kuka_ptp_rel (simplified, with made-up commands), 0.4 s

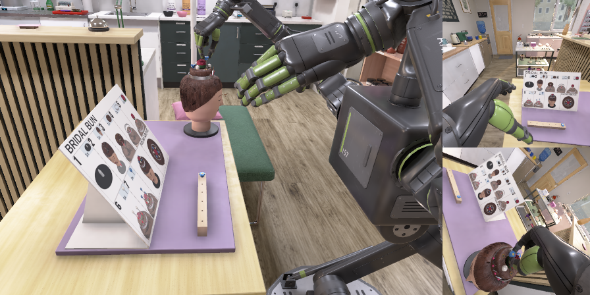R joints 138 69 -102 70 108 -91 -31, 462 -478 1061, 8 -12 -99, 83 56 0, 4, tips 15 34 124, 16 60 125, 7 45 63, -10 43 56, -22 41 51. L joints 120 52 -52 123 92 -103 105, 357 148 1140, 30 -52 -80, -92 -37 -10, 96, tips 15 12 123, 21 -106 124, 4 -106 125, -13 -107 122, -28 -104 102. Torso joints 229. Base. Camera 471 631 1285, -6 -88 -47, -100 5 3

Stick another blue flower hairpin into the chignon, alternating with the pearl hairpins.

R: PTP_REL {A1 -0.15, A2 -0.13, A3 0.04, A4 0.05, A5 0.00, A6 0.14, A7 0.14}
R: GRIP(0.0)
R: SET_thumb({thumb_x 1.0, thumb_y 0.5, thumb_z 0.1})
